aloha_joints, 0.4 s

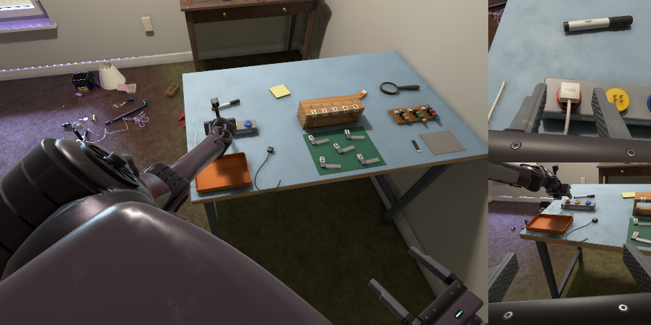R joints 17 64 -55 109 -17 28 -141, 414 -76 270, 24 94 -23, 97 -25 -2, 110. L joints 19 24 4 42 16 -28 -143, 565 626 78, 45 62 -64, 81 -58 0, 47. Torso joints 916. Camera 108 51 818, 43 41 -81, 69 -72 0
[0.339, 0.426, 0.062, 0.733, 0.274, -0.482, -2.490, 0.43, 0.296, 1.114, -0.955, 1.895, -0.300, 0.495, -2.469, 1.00, 0.916]

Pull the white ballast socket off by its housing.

[0.507, 0.431, 0.013, 0.441, 0.254, -0.344, -2.469, 0.33, 0.295, 1.115, -0.955, 1.897, -0.299, 0.495, -2.470, 1.00, 0.916]
